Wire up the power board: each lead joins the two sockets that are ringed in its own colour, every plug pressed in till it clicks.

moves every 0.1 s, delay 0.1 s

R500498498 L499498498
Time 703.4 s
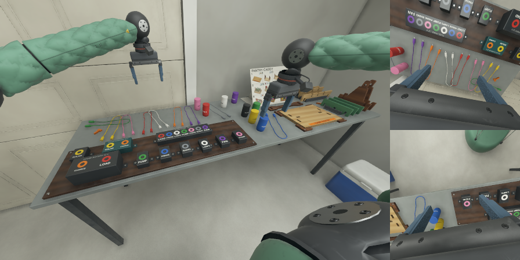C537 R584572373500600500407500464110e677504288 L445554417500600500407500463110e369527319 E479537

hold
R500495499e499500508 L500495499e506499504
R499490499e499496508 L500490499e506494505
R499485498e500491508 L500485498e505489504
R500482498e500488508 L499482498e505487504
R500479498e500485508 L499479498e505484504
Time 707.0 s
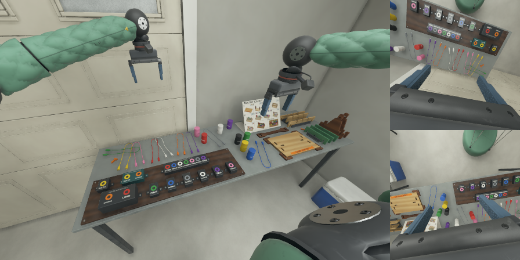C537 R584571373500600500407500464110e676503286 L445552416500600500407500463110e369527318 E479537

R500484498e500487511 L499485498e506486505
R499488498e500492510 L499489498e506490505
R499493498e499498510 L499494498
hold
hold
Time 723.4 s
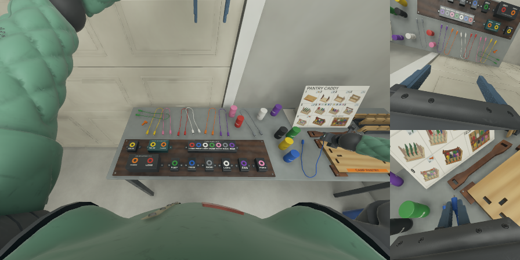C554 R700671361529578556589500453013e696550231 L517549427500600500400500500110e410522364 E500554

R494444491495501503500e499489477
R493445490494501503500
R493445490495501503500
R493444490495501503500
R493444491495501503500
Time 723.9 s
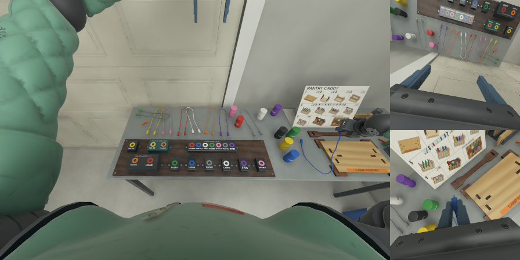C554 R697643357526584548588500452013e694541216 L517549428500600500400500500110e410522364 E500554

R493443491494501503500e498497489
R494444490494501503500e498500490
R494444491495502503500e499501493
R494446490495502502500
R493444491495501502500
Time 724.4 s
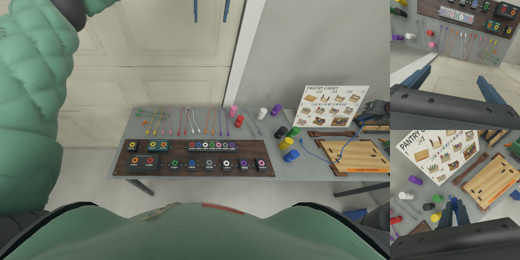C554 R694618353523589539586500450013e692540207 L517549428500600500400500500110e410522365 E500554

R493444490495501503500
R493443491495501504500
R493445491495501503500e502505508
R493444490494502503500e503506512
R494445491495502503500e504507514
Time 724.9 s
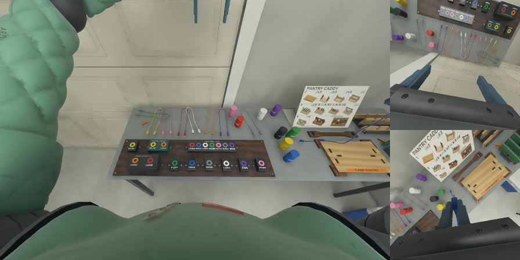C554 R691586348518594529585500448013e692538204 L517549428500600500400500500110e410522365 E500554

R494443491495501503500
R494444490495501503500
R491444490494501503500
R487444493494502503500
R478452500494502504500e507508542
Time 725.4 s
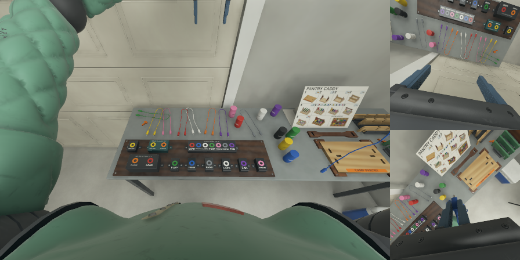C554 R688561344513597521584500446013e693540209 L517550428500600500400500500110e410523365 E500554

R465464509493502504500e508512553
R456480517493502504500e506512559
R450491522494501504500
R448501524494501504500
R448502523495501503500
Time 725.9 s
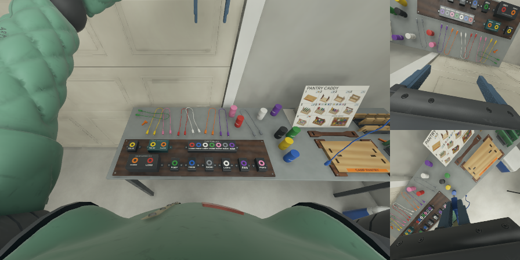C554 R668548351507599510583500444013e695543231 L517549428500600500400500500110e410522364 E500554

R448503523495501504500
R449503523496502504500
R459502518497501503500
R478500508
hold
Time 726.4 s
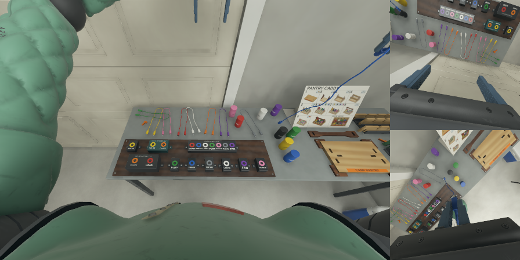C554 R645550362502600502582500442013e694548256 L517549427500600500400500500110e410522364 E500554

R500498496500501500500
hold
hold
R478500510498500502500e495503530
R458502521496501503500e490503548 Le511502503
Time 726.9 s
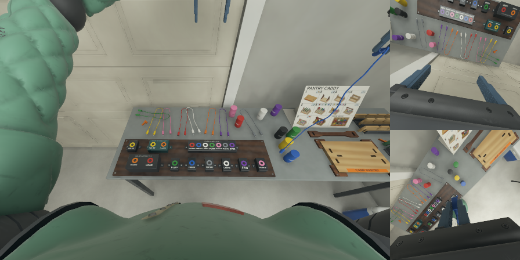C554 R645550362501600502581500441013e694548258 L517549427500600500400500500110e410522364 E500554

R447507526495501503500e486504556
R450513524495501504500e486509549
R457524518494501505500e488511538
R465534512495502504500
R474542506495502504500
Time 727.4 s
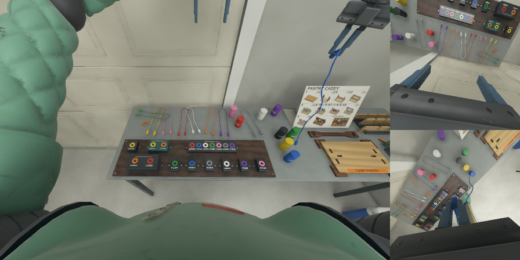C554 R619561374494599491580499439013e688552280 L518549427500600500400500500110e410521363 E500554

R481548503496501504500
R484551503496501504500
R484553504495502504500
R484551505495502504500e494517512
R484551504496501504500e494516511
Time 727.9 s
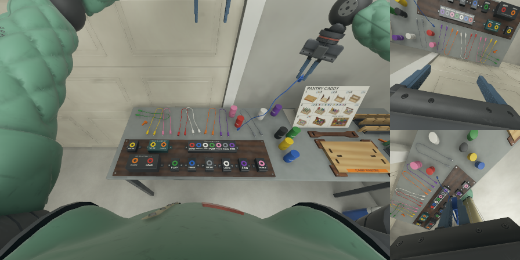C554 R611586377487598483578499437013e686559283 L518549427500600500400500500110e410521364 E500554

R483551503496501504500e494518511
R483552502496501504500
R482550501496501504500
R479548500496502504500
R471545498495502504500
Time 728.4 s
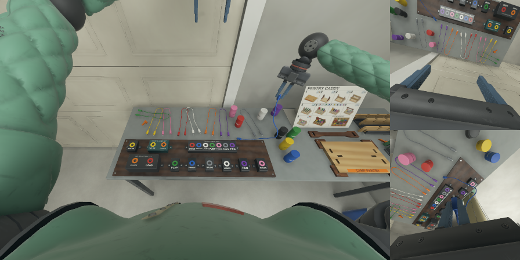C554 R602616379479594474577500436013e684569287 L518549427500600500400500500110e410521363 E500554

R463539496495501504500
R455533492495501504500e484522524
R452526490496502504500e484520523
R450522488496502504500e483521523
R450521487496501504500e480525524
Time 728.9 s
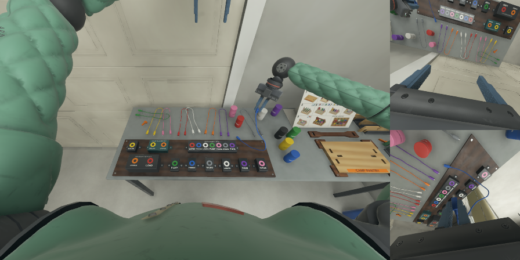C554 R579634375471590467575500434013e677579296 L518549427500600500400500500110e410521363 E500554

R450521488496501504500e479525524
R450522488496501504500e478525524
R450522488496502504500e477525523
R449522488496502504500e475527522
R449521488496501505500e474526522
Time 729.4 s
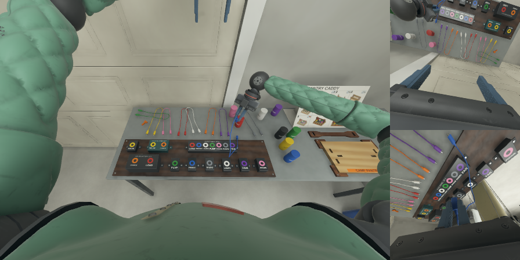C554 R554646369464585461573500432013e667591306 L518549427500600500400500500110e411521363 E500554

R449522488496501505500
R449522488496502504500
R449522488495502504500
R451522488496501504500
R451522489496501504500
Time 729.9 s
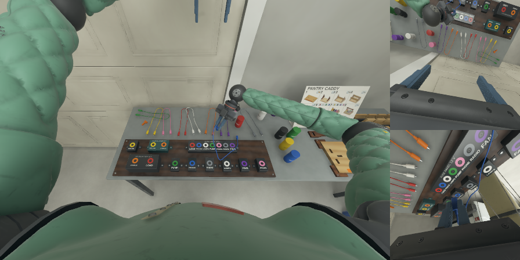C554 R530657364458579455572499430013e657602313 L518549427500600500400500500110e411521363 E500554

R451524488496502504500e467528515
R453527489496502505500e468527513
R466531491497501504500
R479532494497501503500
R490526497
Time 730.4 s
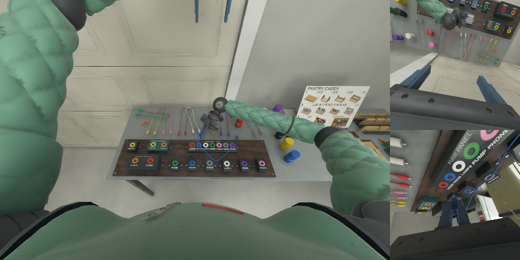C554 R509672359451572451571500429013e643616319 L518549426500600500400500500110e412521363 E500554

R497519498499501501500
R499509499
hold
hold
hold
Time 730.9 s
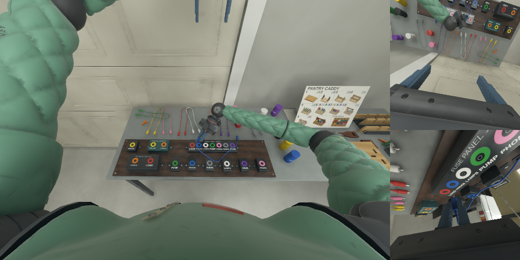C554 R508679359450571450570499428013e640621318 L518549426500600500400500500110e411521363 E500554

R499505498
R500511497
R499515497
R499515497501500500500
R499512497
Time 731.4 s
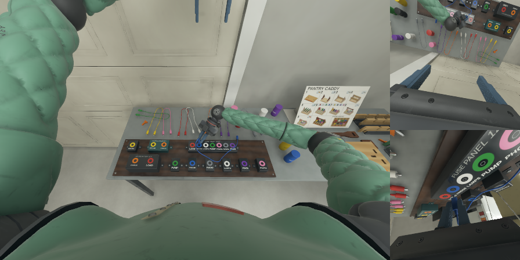C554 R507685358450571450570500429013e639624316 L518549427500600500400500500110e412521363 E500554

R500509498
R499506499
R499505499
R499503499
hold
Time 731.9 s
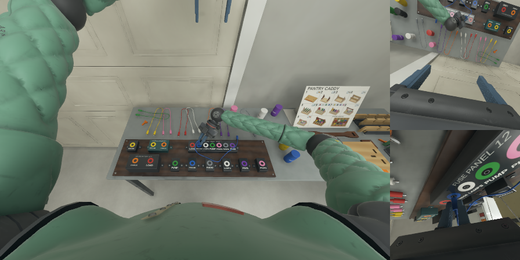C554 R508688358449571450570500429013e638625316 L518549427500600500400500500110e412521363 E500554

hold
R499504499
R499507499
R499508499
R499508499e495502503
R499507499e496501503
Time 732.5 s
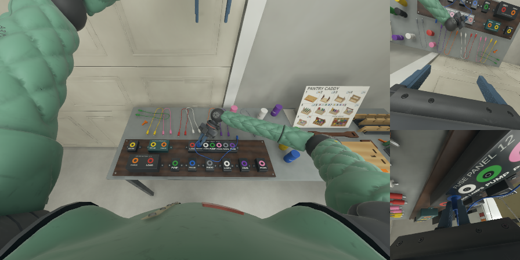C554 R507690359449570450570500429013e638626316 L518549427500600500400500500110e412521364 E500554

hold
hold
R499502499
R499499499
R499498499
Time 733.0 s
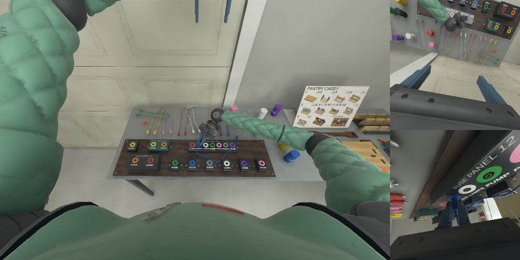C554 R508690359449570450570500429013e638625317 L518549427500600500400500500110e412521364 E500554

hold
hold
R499497499
hold
hold
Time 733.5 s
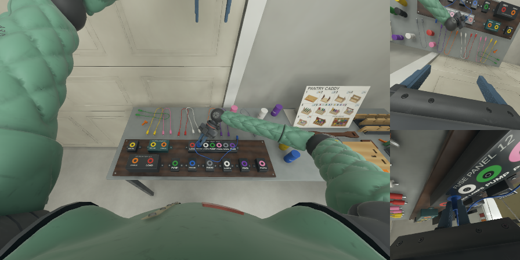C554 R508690358450571451570500428013e638625316 L518549427500600500400500500110e412521363 E500554

R499498499
hold
hold
hold
R499498499500500500514
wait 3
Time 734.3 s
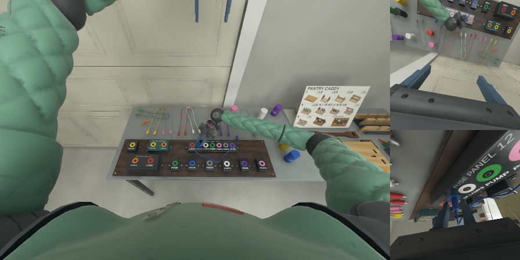C554 R507689358450571451570500429027e638625316 L518549427500600500400500500110e412521363 E500554

hold
R502493501501499499500
R504484503503498497500
R508472506506496494500
R512465508508495492500
R518462509511493491500
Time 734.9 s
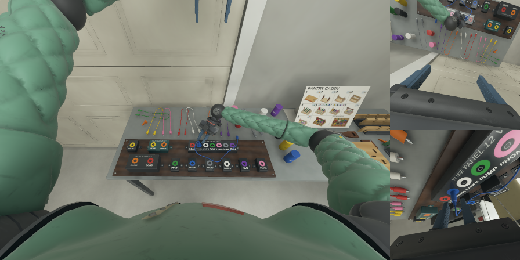C554 R510682360456576453573500431027e640621318 L518549427500600500400500500110e411521363 E500554

R525463507513492489500
R530468504513492489500e514468510
R534472503513492489500
R537479502514491489500
R538483502514491490500
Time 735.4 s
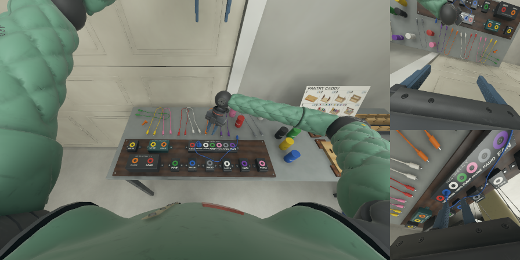C554 R527664364479593471583501444027e650602322 L518548426500600500400500500110e412521363 E500554

R540489502515491490500
R541493503515492491500
R541498502515492491500
R540501502515492492500
R540506503516491492500e521486480
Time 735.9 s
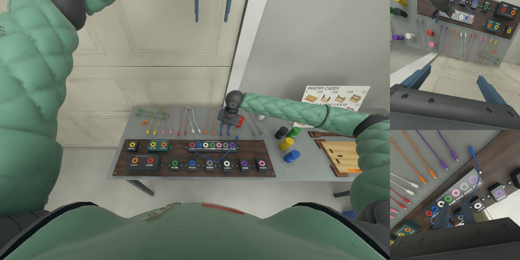C554 R547662365496600493590500455027e660594315 L518548427500600500400500500110e411521363 E500554

R538511503516491492500
R535516502516492493500
R534522501516492494500
R532527502517492495500
R528532501517492495500
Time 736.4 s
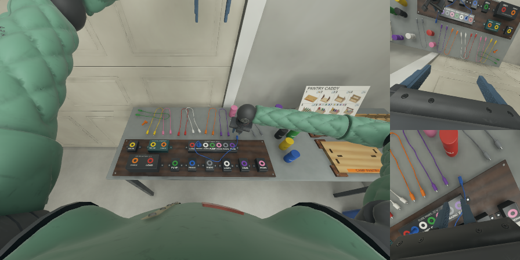C554 R568673368507597525596500471027e673589299 L518549427500600500400500500110e411521364 E500554

R519534501515492496500
R511536500513493496500
R504530499510496498500
R500521499506498499500
R499511499503498499500
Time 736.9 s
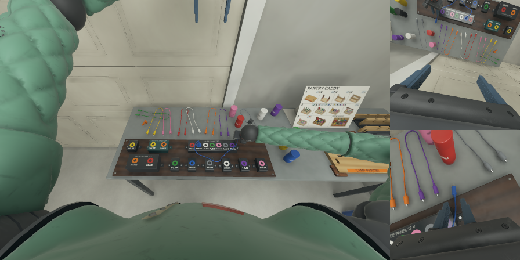C554 R574688368508589544598500481027e675594292 L518549427500600500400500500110e411521364 E500554

hold
R499499499501500500500
hold
hold
R500503503501502500500
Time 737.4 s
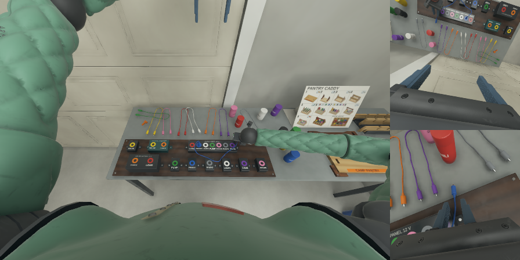C554 R574690368508588546598500482027e675596291 L518549427500600500400500500110e411521364 E500554

R501508508503503499500
R501512513505504499500
R501514515506505499500
R501515514506505498500
R501513512505504498500
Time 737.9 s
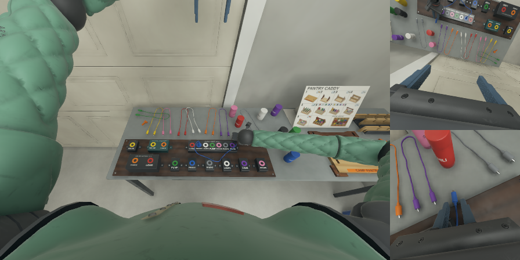C554 R575696374513585552597500475027e672600293 L518549427500600500400500500110e411521364 E500554

R501510508504503499500
R501507505e493505507
R500506503501501500500
R500506503
hold
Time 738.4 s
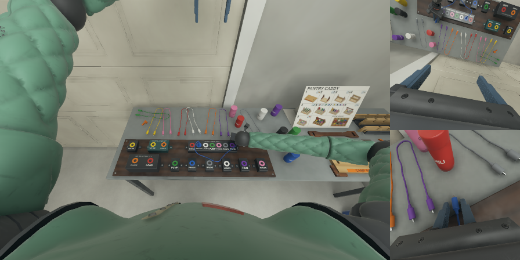C554 R576702378516582555596500472027e669604295 L518549427500600500400500500110e411521364 E500554

hold
hold
R499499499
hold
hold
R499499499500500500473
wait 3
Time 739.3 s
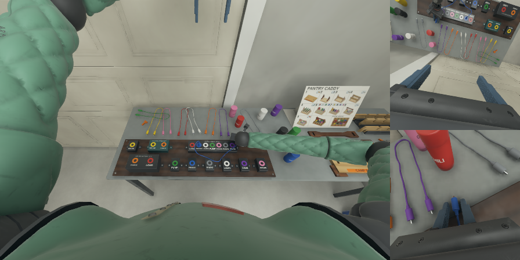C554 R576703379516582555596500471016e669605295 L518549427500600500400500500110e411521364 E500554

R499499499
hold
R499495499499499500500
R499488499498498500500
R499477499496497501500
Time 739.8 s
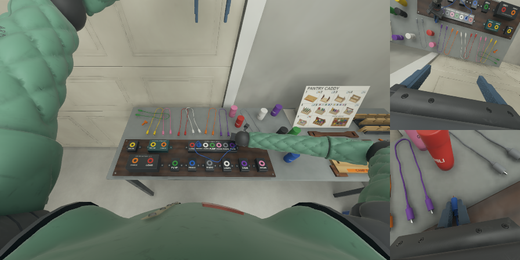C554 R576701378515583554596500473013e669603295 L518549427500600500400500500110e411521364 E500554

R498466498493496502500
R493457496490494503500
R488452492487492503500
R482451488486491502500
R478451485485490502500
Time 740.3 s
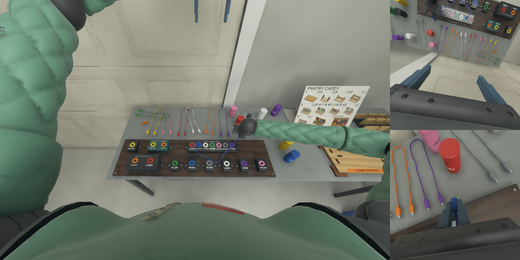C554 R572682376507591541598500483013e673594296 L518549427500600500400500500110e411521364 E500554

R475455483484490502500
R472459481484491501500e491484524
R467466478484491500500
R463474476484490500500
R458483472483490500500
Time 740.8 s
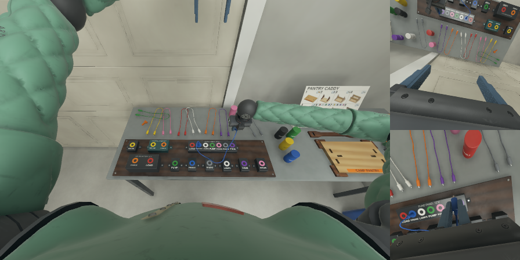C554 R558662367500599515600500500013e671584305 L518549427500600500400500500110e411521364 E500554

R455490470484490499500
R455496470484490498500
R454498470485491498500
R454499469485491498500
R455499469485491497500e456515536
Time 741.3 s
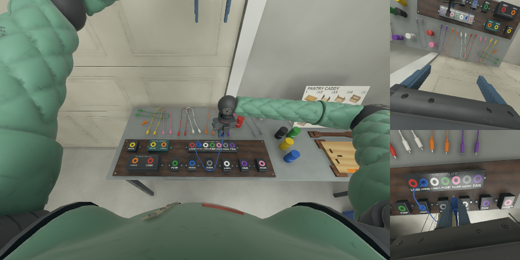C554 R536659352502599487599500517013e656589322 L518549427500600500400500500110e411521363 E500554

R453500468485490496500e452515537
R453501469485490496500e448516535
R455505470485491496500
R456510470485491495500
R460517472486491494500
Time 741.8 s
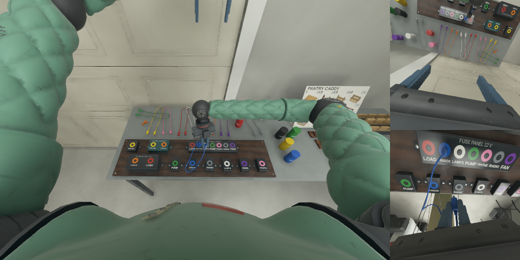C554 R513661336514592462594500534013e632597339 L518549427500600500400500500110e412521363 E500554

R462525474486491494500
R471530480488492495500
R482533487491493496500
R492529493494495497500
R497523496496497498500
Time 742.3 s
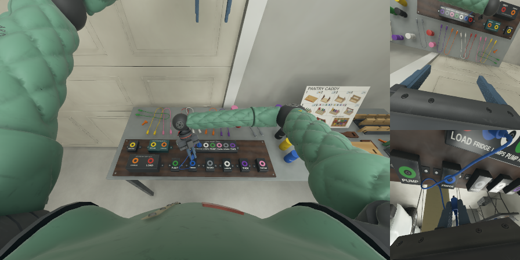C554 R499677326530579446588500548013e606612345 L519549426500600500400500500110e413521363 E500554

R499513498
hold
hold
R500499500
hold
R500502499
